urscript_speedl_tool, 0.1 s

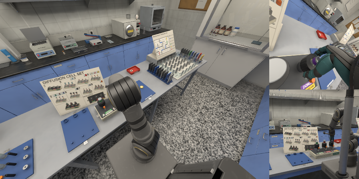R -114 575 525, -1 100 -2, 20 2 98, 59, tips 13 3 104, 17 75 105, 3 75 105. Base. Camera 697, 0 73 68, 100 0 0

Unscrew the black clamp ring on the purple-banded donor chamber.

speedl(in_tool([0.010, -0.001, -0.001, -0.04, 0.02, 1.91]), a=5)
rq_move(67)
set_thumb([0.000, 0.000, 0.000])
set_index([0.000, 0.000, 0.000])
set_middle([0.000, 0.000, 0.000])
set_base([0.000, 0.000, 0.00])
